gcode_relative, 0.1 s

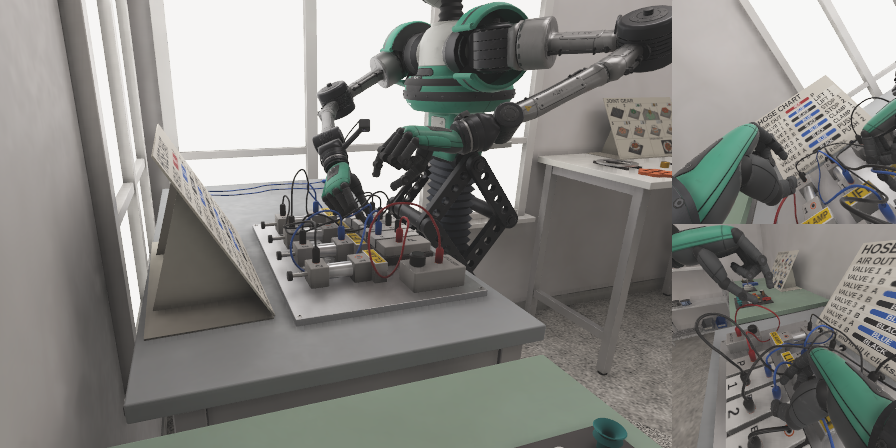R 356 293 75, -46 41 -78, 64 77 3, 14, tips 15 27 124, 15 66 125, 7 45 70, -10 41 63, -21 39 58. L 372 436 191, 57 -16 -81, -81 7 -59, 15, tips 15 -26 124, 15 -68 125, 6 -44 74, -10 -40 66, -21 -39 59. Base. Camera 698 1173 365, -28 -91 -31, -95 30 0

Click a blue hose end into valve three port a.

T1 G91 G1 X3.1 Y-8.2 Z13.4 A0.0 B0.0 C0.0 S16.0
T1 M100 (thumb) 0.7 1.6 -0.4
T2 G91 G1 X0.0 Y0.0 Z0.0 A0.0 B0.0 C0.0 S14.4
